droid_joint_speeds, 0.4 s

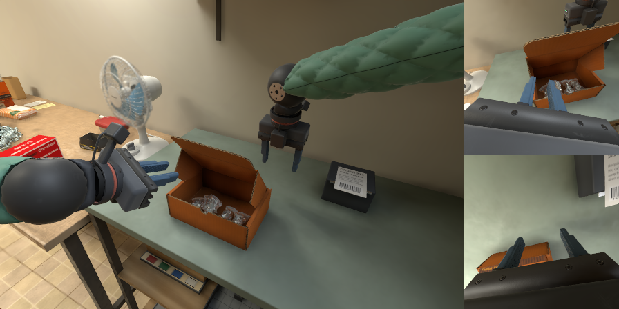R joints 81 20 -110 86 74 -64 74, 816 18 123, 14 0 -99, -2 -100 0, 72. L joints 5 51 -49 132 -27 -59 52, 589 197 168, 91 -10 -40, -24 -91 -33, 24. Torso joints 901. Base. Camera 307 -101 452, 76 39 -52, 47 -88 3

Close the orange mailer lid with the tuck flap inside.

[-0.19, -0.40, 0.18, -0.64, 0.70, -0.37, -0.52, 0.00, 0.38, 0.10, -0.23, 0.17, 0.58, -0.27, -0.78, 0.78, -0.002, 0.000, 0.000, 0.000]
